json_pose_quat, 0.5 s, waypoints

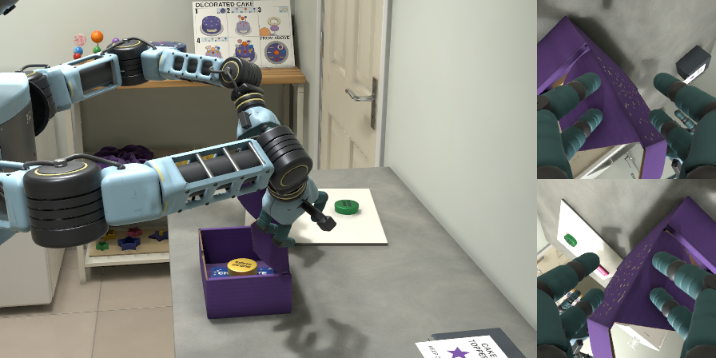R 585 -108 179, 13 67 -73, -71 -45 -55, 43, tips 19 -30 131, 19 30 131, -19 30 131, -19 -29 131. L 556 133 179, 27 -63 -73, 79 -29 54, 44, tips 19 30 131, 19 -30 131, -19 -31 131, -19 30 131. Base. Camera 507 -1280 679, 3 94 -34, 100 -3 0
{"right": {"position": [0.585, -0.108, 0.179], "rotation": [0.360, -0.848, 0.381, 0.085], "gripper": 0.043, "thumb": [0.019, -0.030, 0.131], "index": [0.019, 0.030, 0.131], "middle": [-0.019, 0.030, 0.131], "ring": [-0.019, -0.029, 0.131]}, "left": {"position": [0.556, 0.133, 0.179], "rotation": [0.365, 0.803, 0.469, -0.045], "gripper": 0.044, "thumb": [0.019, 0.030, 0.131], "index": [0.019, -0.030, 0.131], "middle": [-0.019, -0.031, 0.131], "ring": [-0.019, 0.030, 0.131]}, "base": [0.000, 0.000, 0.000]}

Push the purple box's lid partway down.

{"right": {"position": [0.545, -0.098, 0.170], "rotation": [0.367, -0.849, 0.373, 0.077], "gripper": 0.044, "middle": [-0.019, 0.030, 0.132], "ring": [-0.019, -0.031, 0.131]}, "left": {"position": [0.518, 0.116, 0.169], "rotation": [0.372, 0.802, 0.465, -0.030], "gripper": 0.045, "index": [0.019, -0.031, 0.131], "middle": [-0.019, -0.030, 0.132]}}
